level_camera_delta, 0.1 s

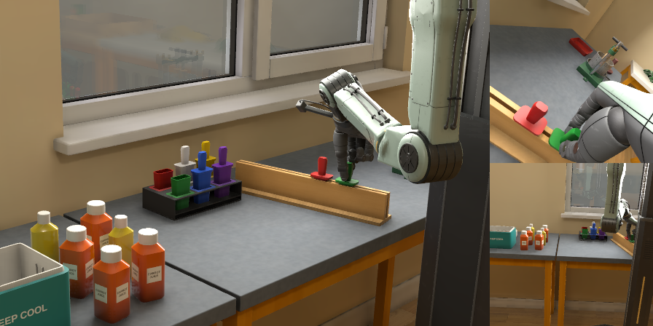R 272 595 1911, 0 100 0, 54 0 84, 1, tips 19 41 149, 21 69 151, 8 53 89, -13 49 79. Base. Camera 702, 1 29 96, 100 -3 0

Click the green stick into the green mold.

R500482500500500500499t501509497i502491496m500500496r500500496 B500500500
